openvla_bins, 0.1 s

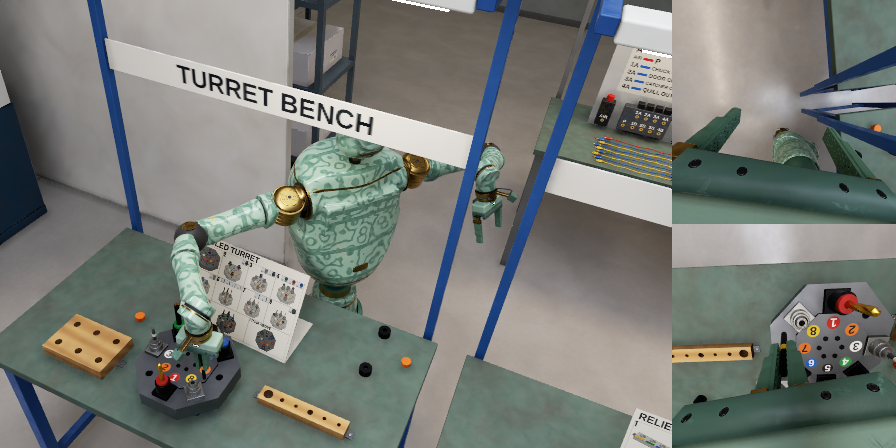R -356 375 1538, -7 78 62, -97 -20 13, 9. L 510 24 1914, 18 88 43, -68 43 -60, 110. Base. Camera 1511, 7 -78 -63

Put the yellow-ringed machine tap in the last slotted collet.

122 132 132 128 128 128 0 128 128 128 128 128 128 255 128 128 128
